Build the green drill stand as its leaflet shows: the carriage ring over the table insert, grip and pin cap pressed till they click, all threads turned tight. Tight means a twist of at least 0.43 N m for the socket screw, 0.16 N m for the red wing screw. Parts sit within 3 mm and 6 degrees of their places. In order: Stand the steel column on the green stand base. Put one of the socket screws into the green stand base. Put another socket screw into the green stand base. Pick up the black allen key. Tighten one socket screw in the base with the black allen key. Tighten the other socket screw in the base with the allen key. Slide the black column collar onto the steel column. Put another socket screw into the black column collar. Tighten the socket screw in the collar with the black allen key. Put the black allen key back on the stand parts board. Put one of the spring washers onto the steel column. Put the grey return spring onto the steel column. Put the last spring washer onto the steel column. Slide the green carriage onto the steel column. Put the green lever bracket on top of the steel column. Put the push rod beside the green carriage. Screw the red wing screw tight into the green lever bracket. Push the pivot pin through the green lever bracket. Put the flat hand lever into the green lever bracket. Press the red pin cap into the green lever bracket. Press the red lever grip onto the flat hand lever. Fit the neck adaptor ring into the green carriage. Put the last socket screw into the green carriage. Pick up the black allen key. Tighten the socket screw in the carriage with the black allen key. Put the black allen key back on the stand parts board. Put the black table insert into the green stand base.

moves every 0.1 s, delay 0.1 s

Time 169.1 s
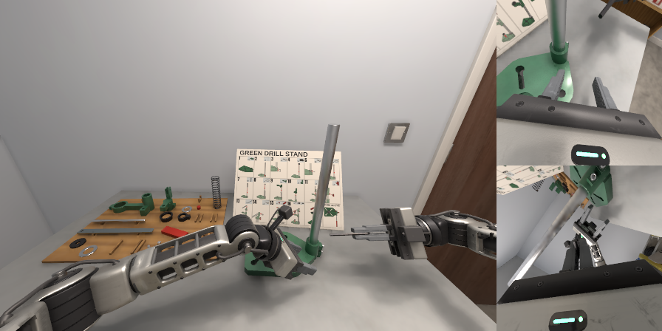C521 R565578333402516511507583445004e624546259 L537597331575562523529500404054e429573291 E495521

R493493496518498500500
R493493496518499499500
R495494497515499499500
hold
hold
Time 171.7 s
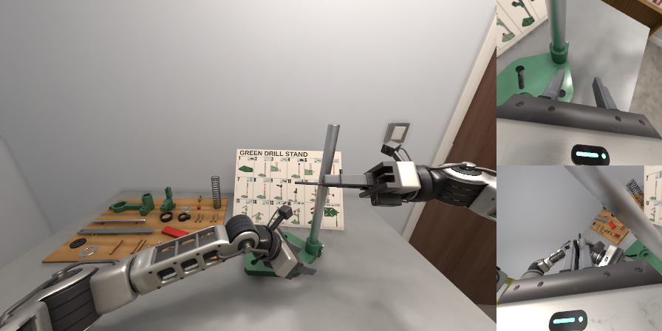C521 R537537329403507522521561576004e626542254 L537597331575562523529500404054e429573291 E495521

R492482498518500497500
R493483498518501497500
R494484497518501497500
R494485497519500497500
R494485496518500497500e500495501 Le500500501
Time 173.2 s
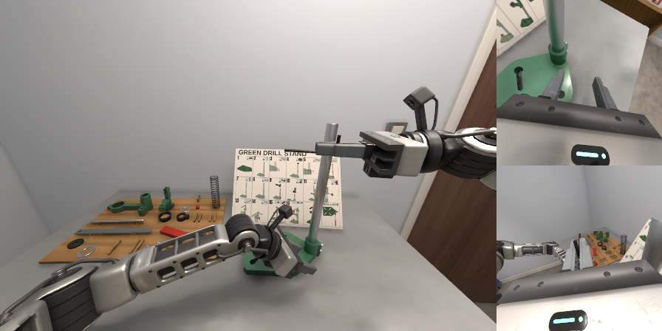C521 R530520326404504526526500596004e625539257 L537597331575562523529500404054e429572291 E495521

R501500500 L501500499 B500500461
B500500451
R501500499 L501500500 B500500442
R501500499500501500500 L501500500 B500500434
B500500428
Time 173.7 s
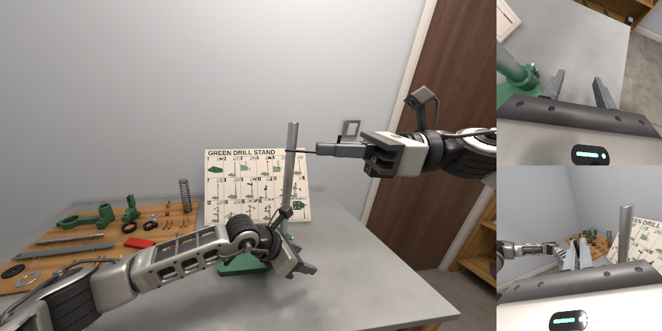C521 R530520325404504526526500596004e624539259 L538597331575562523529500404054e428572290 E495521

B500500425
B500500422
L500500500 B500500421
R501500500 B500500422
B500500426
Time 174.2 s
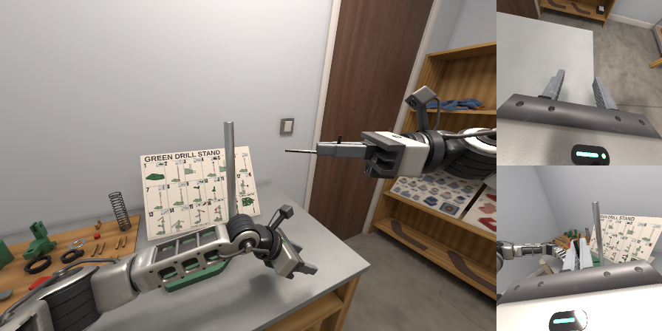C521 R531520325404504527527500596004e625539255 L538597331575562523529500404054e430572292 E495521

L500500500 B500500431
R499500500 B500500437
B500500444
B500500453
L499500500 B500500464
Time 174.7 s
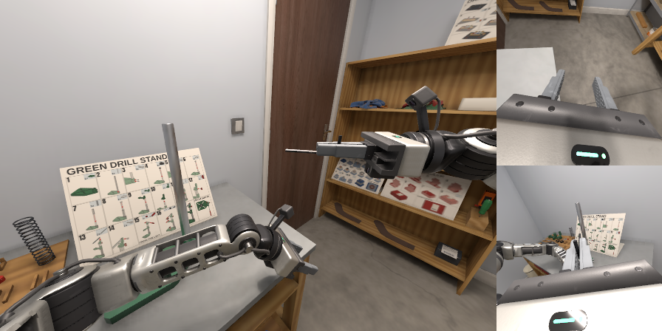C521 R531520326404504527527500596004e625539258 L538597331575562523529500404054e428572291 E495521

R499500500 B500500476
R499500500500499500500 B500500487
R498500501 L499500501
hold
L499500500
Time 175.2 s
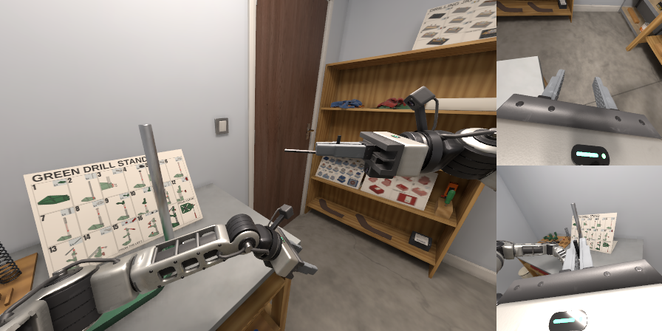C521 R530520326404504526526500596004e625539256 L537597331575562523529500404054e430572292 E495521

hold
hold
L500500500
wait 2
E508500
E531499
E564499
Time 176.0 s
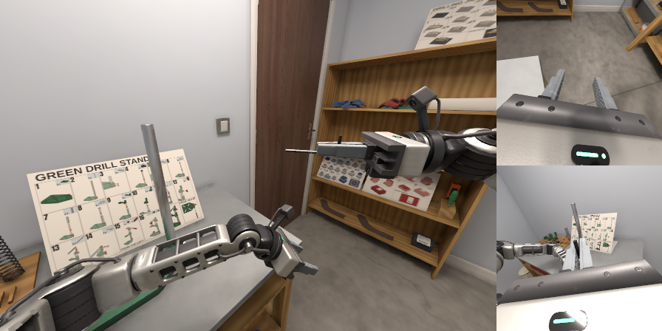C521 R532520325404504528528500596004e626539254 L539597330576562521527500404054e430572293 E496521

E597498
E620498
E628498
E619498
E594499
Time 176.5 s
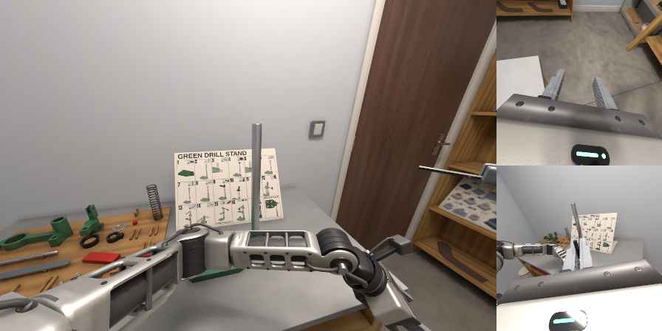C521 R578521294433504574574500567004e621539184 L586597294576562479473500404054e474572319 E528520

E558499
hold
hold
hold
hold
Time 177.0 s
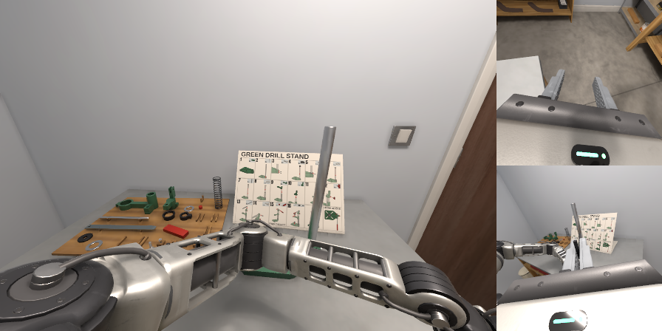C520 R592521271454504589589500546004e605539154 L601597269568562460449500414054e499573322 E543520

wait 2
L484503512
L467506524500499500500
L458506530
L457505530499499501500
L457505532499498502500
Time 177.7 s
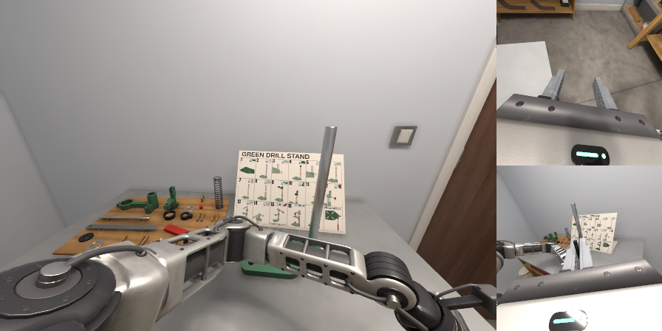C520 R592521271454504589589500546004e605539153 L589599277568562460450500413054e487574328 E543520

L456504533500498502500
L456502532500498502500
L456501532499497502500
L456501532499496502500
L456501533499496502500e448482502
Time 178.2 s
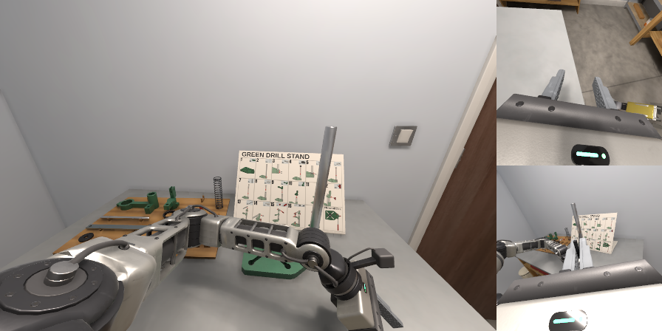C520 R592521271454503589589500546004e605539154 L566601294568563463454498411054e459571335 E543520

L456500533499495503500e450479499
L456499533499494503500e452478495
L456499533499494503500
L456499533499493503500
L457498533499492503500
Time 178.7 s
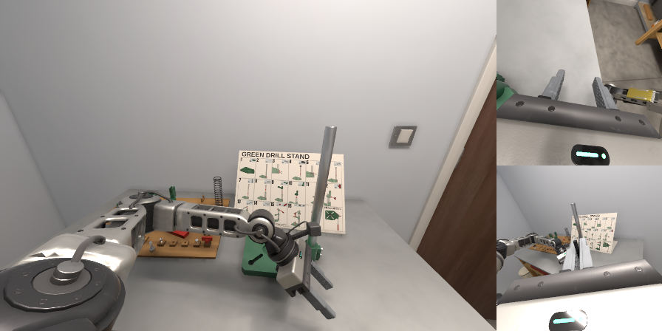C520 R592521271454504589589500546004e605539154 L542600312568566469464494407054e432560334 E543520

L457498533499492504500
L456497533499491504500
L456497534500490503500
L456497534500490502500
L456497534500489502500
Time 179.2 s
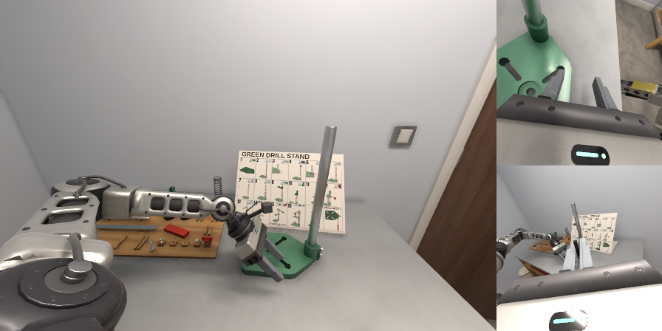C520 R592521271454503589589500546004e605539154 L516599332569570481482491402054e409542322 E543520

L456496533501488502500
L456496533501488502500
L456496534501488501500
L456496534502488500500e486486479
L456496534503488499500
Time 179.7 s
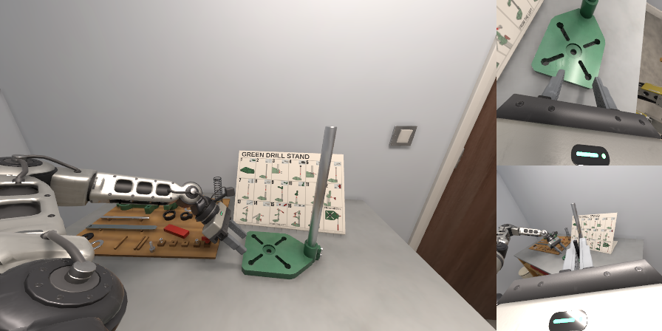C520 R592521271454504589589500546004e605539153 L492597351570572497504492400054e400529310 E543520

L456496533503488499500
L455497533502488499500
L455496533502488498500
L454497531503489497500
L452499529503490497500
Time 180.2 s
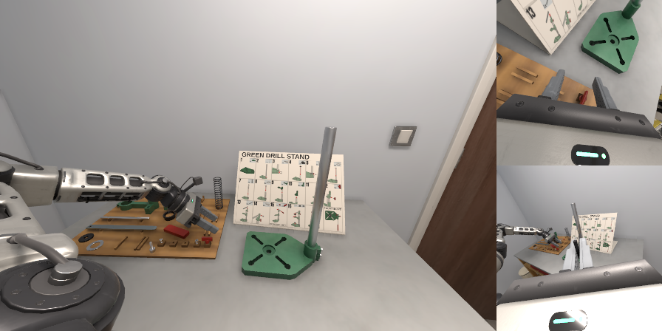C520 R592521271454504589589500546004e605539153 L468595369571569516526496403054e395527302 E543520

L452500528503490498500
L452502528503490498500
L452503527503491497500
L453505526502491497500
L460507524502491497500
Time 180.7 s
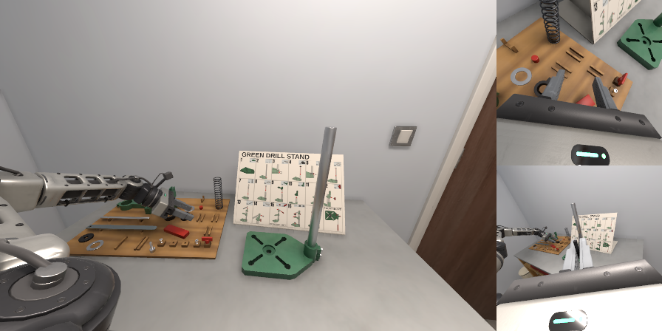C520 R592521271454504589589500546004e605539153 L444595382570564531541499409054e394530300 E543520

L469508520502492497500
L481506512502495498500
L492503505
L498501502
L500500501500499500500
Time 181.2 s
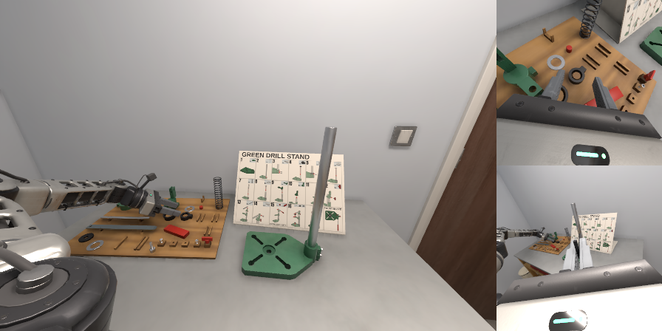C520 R592521271454504589589500546004e605539153 L430598391569560540551500414054e395534303 E543520

hold
L499500500
hold
hold
L506509503
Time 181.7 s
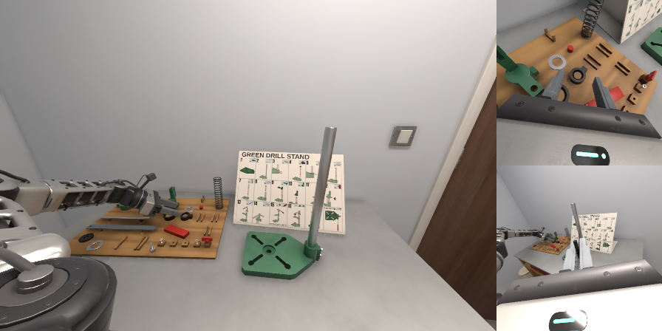C520 R592521271454504589589500546004e605539153 L429598391569560541551500414054e395534303 E543520

L511517506
L512519507500500501500
L508515506
L507512505
L506510504
